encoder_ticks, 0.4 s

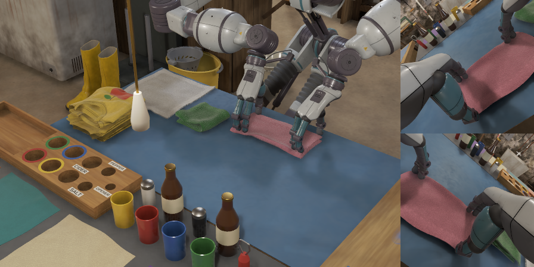R joints 117 -6 -88 97 47 -88 81, 594 373 826, -3 -1 -100, 93 35 -3, 91, tips 21 5 153, 30 116 155, 6 116 155. L joints 59 115 -48 124 73 -29 41, 537 571 827, -3 -1 -100, -100 -9 3, 92, tips 21 -4 153, 30 -116 155, 6 -116 154. Torso joints 292. Base. Camera 1669 1528 1805, -50 -67 -55, -79 62 -3
3379,1976,1043,3149,2582,1042,2974,91,21,5,153,30,116,155,6,116,155,2714,3356,1507,3453,2876,1723,2516,92,21,-4,153,30,-116,155,6,-116,154,292,0,0,2048

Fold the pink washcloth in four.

3377,1975,1043,3145,2587,1044,2971,52,22,28,152,30,97,155,6,102,153,2710,3354,1510,3450,2884,1719,2509,66,22,-20,153,30,-104,156,6,-109,154,292,0,0,2048
